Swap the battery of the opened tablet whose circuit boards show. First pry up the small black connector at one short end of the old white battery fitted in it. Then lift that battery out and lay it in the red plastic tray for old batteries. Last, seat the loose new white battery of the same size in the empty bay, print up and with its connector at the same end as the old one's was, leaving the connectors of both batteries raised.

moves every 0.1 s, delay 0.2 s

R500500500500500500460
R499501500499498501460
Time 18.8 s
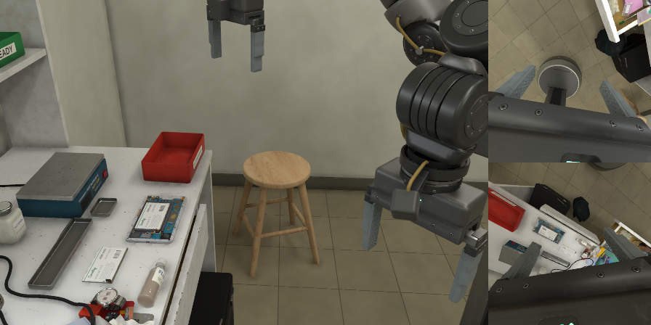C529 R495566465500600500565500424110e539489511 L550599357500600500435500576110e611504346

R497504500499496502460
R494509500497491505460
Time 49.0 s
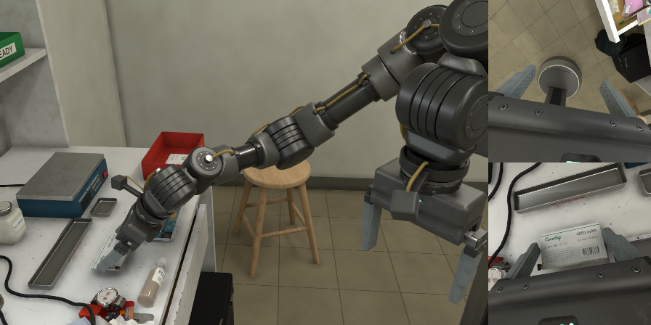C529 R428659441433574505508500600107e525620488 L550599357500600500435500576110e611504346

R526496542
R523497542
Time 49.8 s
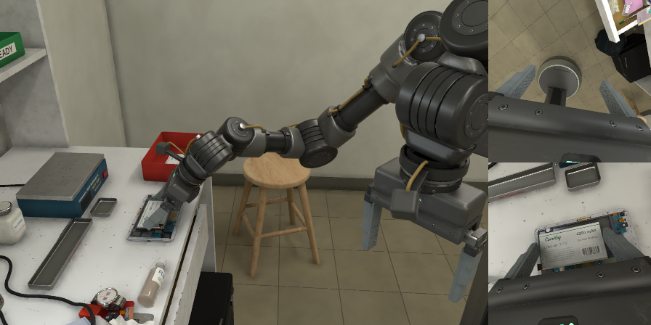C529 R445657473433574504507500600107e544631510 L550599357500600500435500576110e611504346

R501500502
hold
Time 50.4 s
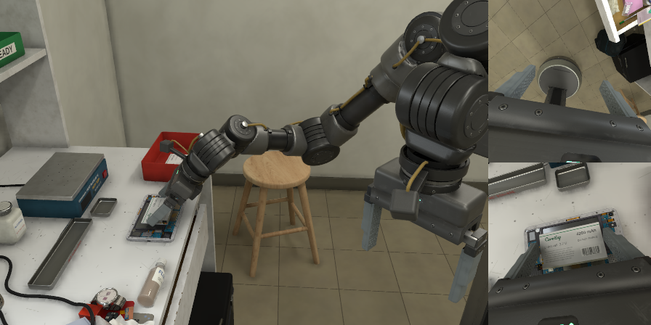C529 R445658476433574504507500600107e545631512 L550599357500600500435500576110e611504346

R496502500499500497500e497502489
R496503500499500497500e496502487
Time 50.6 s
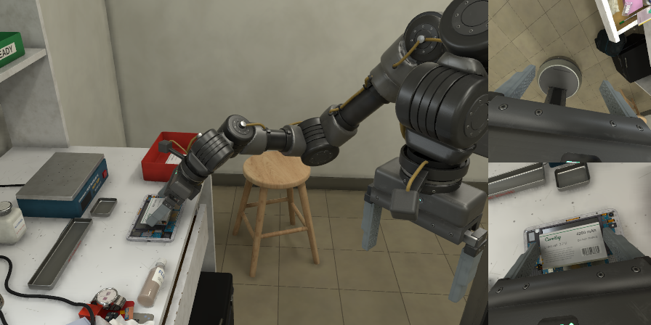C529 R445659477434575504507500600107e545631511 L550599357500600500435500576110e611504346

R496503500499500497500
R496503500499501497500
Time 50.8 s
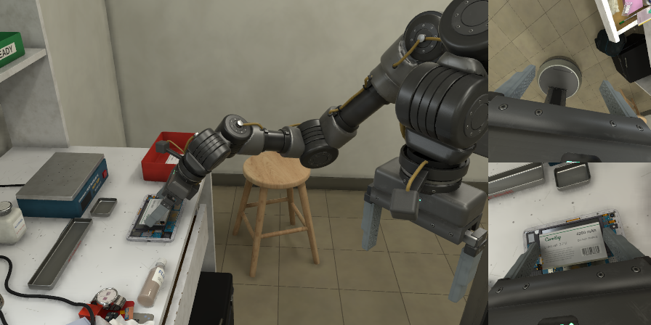C529 R444659477436577504507501600107e544632509 L550599357500600500435500576110e611504346

R496503500
R497502501
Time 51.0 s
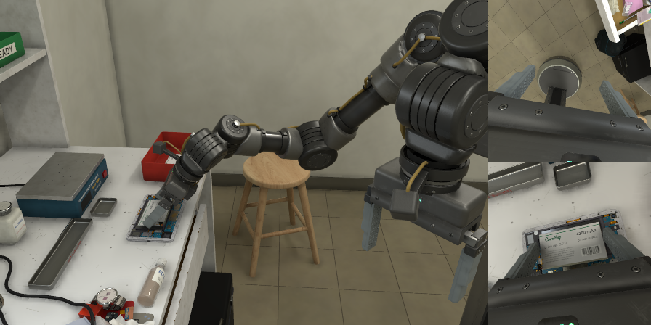C529 R443660477437578503507502600107e543632507 L550599357500600500435500576110e611504346

R498500502
R498500503
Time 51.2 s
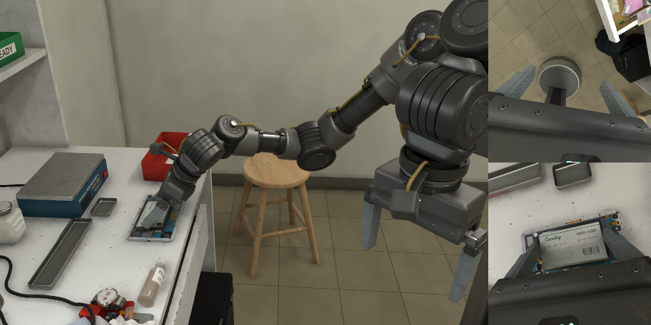C529 R442661477438579503508502600107e542631506 L550599357500600500435500576110e611504346

R498500503
R499500502500499501500
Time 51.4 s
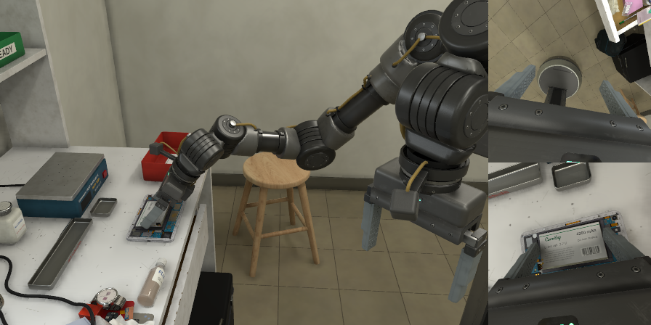C529 R442661477438579503508502600107e542631506 L550599357500600500435500576110e611504346

R500499500501500502500
R501500500501500504500
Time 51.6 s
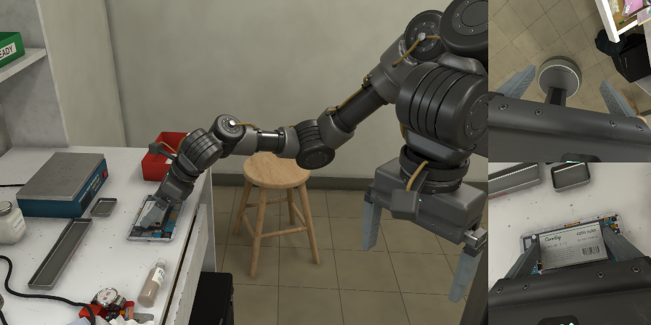C529 R441661478438579503508502600107e542631506 L550599357500600500435500576110e611504346

R500500500501500504500
hold
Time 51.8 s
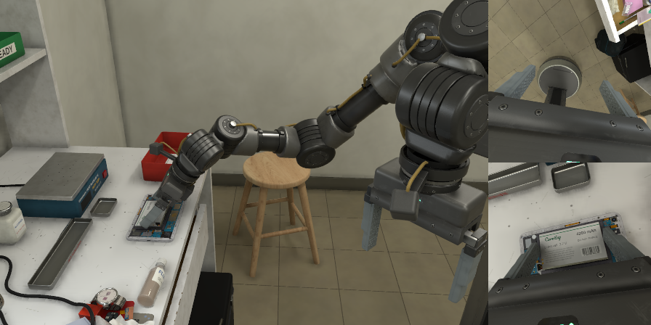C529 R441661478437577504507501600107e542631508 L550599357500600500435500576110e611504346

R500500499500500501514
hold
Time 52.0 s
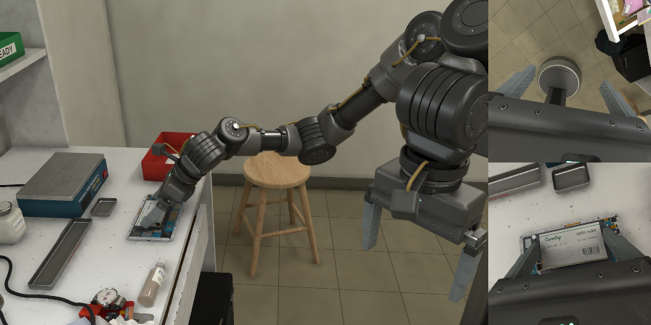C529 R441661478435576504507501600107e543630510 L550599357500600500435500576110e611504346

hold
hold
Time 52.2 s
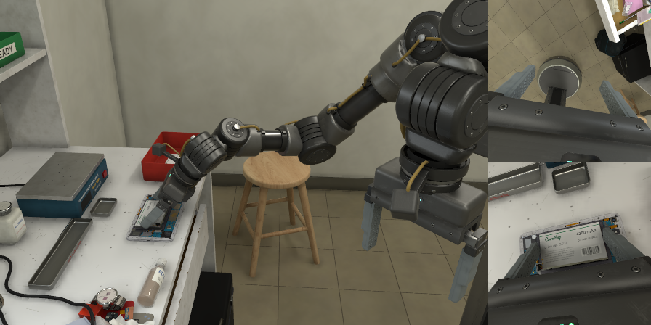C529 R441661478434575504507501600108e543630511 L550599357500600500435500576110e611504346

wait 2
R501498500501500501500
R501497499501500501496
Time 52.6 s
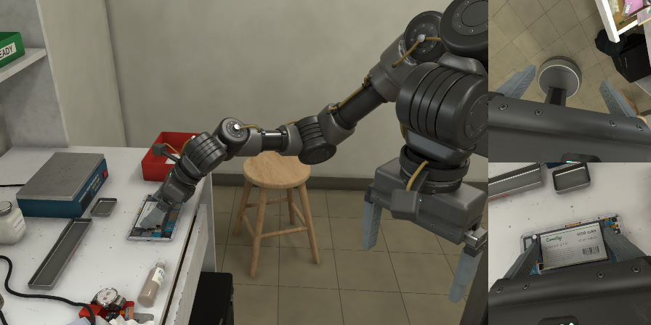C529 R441661477434575504507501600110e543630511 L550599357500600500435500576110e611504346

R501497499
R500498499500500501496
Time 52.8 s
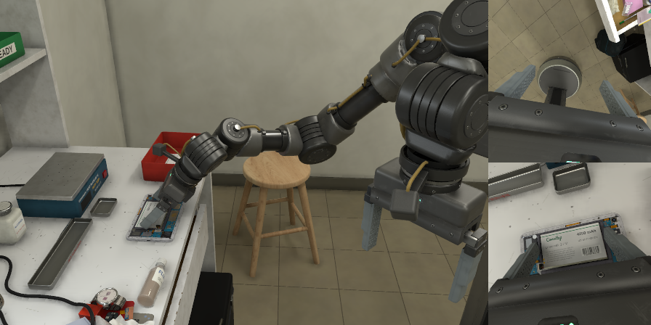C529 R441661477434575505507500600110e543630511 L550599357500600500435500576110e611504346

R500500500500500501496
R500501500500500500496
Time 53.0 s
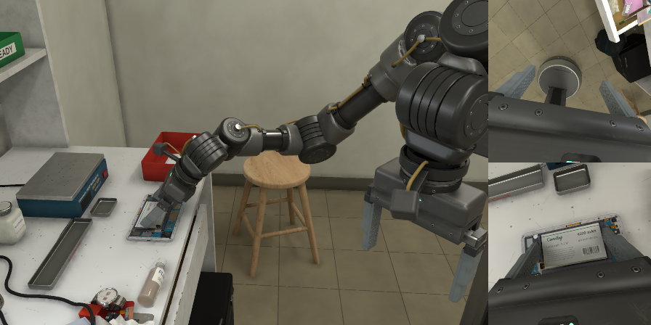C529 R441660477434575505507500600103e543630511 L550599357500600500435500576110e611504346

R500503500500500500496
R500503500500500500496
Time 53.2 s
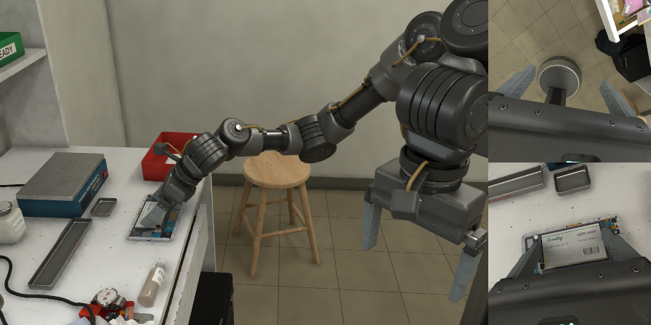C529 R441660477433574505507500600099e543630512 L550599357500600500435500576110e611504346

R501503500500500500496
R501502500500500500496
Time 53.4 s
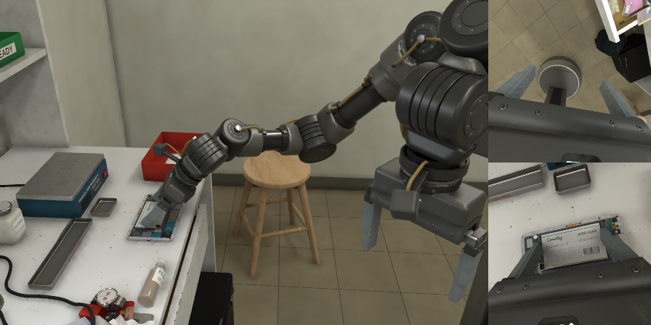C529 R441661477433574505507500600095e543629512 L550599357500600500435500576110e611504346

R501502500500500500496
R500502500500500500496
